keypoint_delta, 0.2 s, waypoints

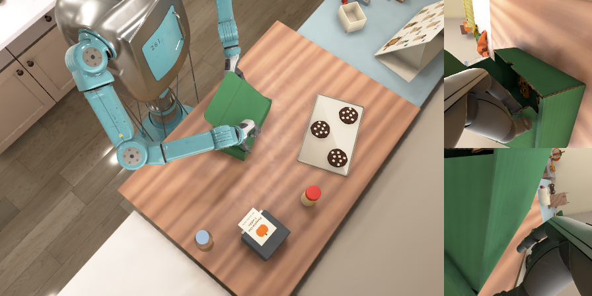R 91 1252 517, 43 88 -19, 41 -1 91, 47, tips 16 4 124, 15 89 126, 6 44 74. L 61 1249 738, 65 68 -33, 53 -10 84, 0, tips 18 -41 123, 17 -54 125, 7 -45 63. Base. Camera 2250, -2 93 36, 100 2 0

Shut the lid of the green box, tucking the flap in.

R510524509495502503494503493t500500500i500500500m500500500 L501501500499500500499500500t500501500i499500500m500500500 B500500500
